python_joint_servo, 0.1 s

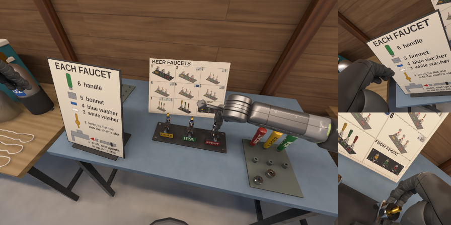R joints 61 62 -72 122 38 -86 85, 440 -289 127, 0 1 -100, 90 -45 -1, 22, tips 15 28 124, 24 66 125, 7 65 125, -10 42 56, -22 42 51. L joints 88 61 -36 127 86 -115 57, 341 270 423, 0 0 -100, -100 0 0, 96, tips 15 12 123, 21 -106 124, 4 -106 125, -13 -107 122, -28 -104 102. Torso joints 385. Base. Head -9 45. Camera 71 -13 619, 69 -11 -71, -16 -99 0
right.servo_j([1.060, 1.079, -1.257, 2.125, 0.660, -1.507, 1.491])
right.gripper.move(0.022)
right.move_thumb(0.015, 0.028, 0.124)
right.move_index(0.024, 0.066, 0.125)
right.move_middle(0.007, 0.065, 0.125)
right.move_ring(-0.010, 0.042, 0.056)
right.move_little(-0.022, 0.042, 0.051)
left.servo_j([1.540, 1.065, -0.634, 2.222, 1.508, -2.008, 0.996])
left.gripper.move(0.096)
left.move_thumb(0.015, 0.012, 0.123)
left.move_index(0.021, -0.106, 0.124)
left.move_middle(0.004, -0.106, 0.125)
left.move_ring(-0.013, -0.107, 0.122)
left.move_little(-0.028, -0.104, 0.102)
torso.move(0.385)
base.move(0.000, 0.000, 0.000)
head.move(-0.163, 0.794)

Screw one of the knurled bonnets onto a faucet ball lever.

right.servo_j([1.058, 1.044, -1.250, 2.114, 0.643, -1.591, 1.567])
right.gripper.move(0.021)
right.move_thumb(0.016, 0.029, 0.124)
right.move_index(0.024, 0.067, 0.125)
right.move_middle(0.006, 0.066, 0.125)
right.move_ring(-0.009, 0.042, 0.056)
right.move_little(-0.021, 0.042, 0.051)
left.servo_j([1.542, 1.064, -0.634, 2.222, 1.508, -2.009, 0.998])
